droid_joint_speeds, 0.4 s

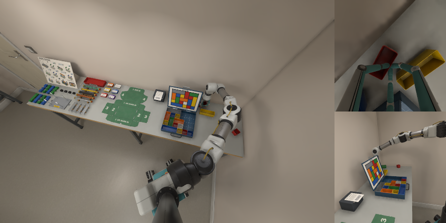R joints 79 69 -110 45 -72 66 -4, 499 -672 891, 0 0 -100, -92 38 0, 0, tips 0 -9 199, 5 3 200, -4 3 199. Torso joints 472. Base. Head -25 60. Camera 37 -42 1980, 45 -21 -87, -43 -90 -1

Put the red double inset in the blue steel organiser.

[0.26, 0.08, 0.03, 0.10, -0.16, 0.23, 0.06, 0.91, 0.000, 0.010, -0.005, -0.015, -0.010, -0.011, 0.016, -0.010, -0.011, 0.000, 0.000, 0.000, 0.000, 0.00, 0.00]
